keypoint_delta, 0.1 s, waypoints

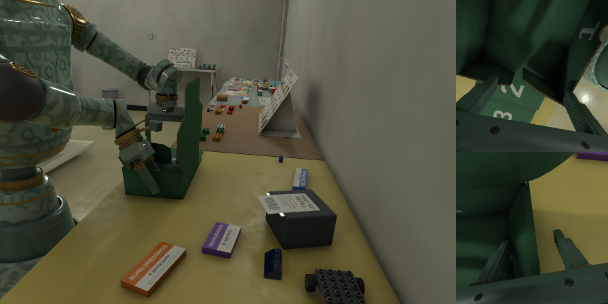R -165 359 733, 53 84 -15, -1 -17 -99, 64. L -184 311 951, -3 100 1, -100 -3 -4, 99. Base. Camera 1176, 2 33 94, 100 -5 0

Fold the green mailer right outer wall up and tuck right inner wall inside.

R501506508494507471505485486 L502508500495500500504501501 B500500500
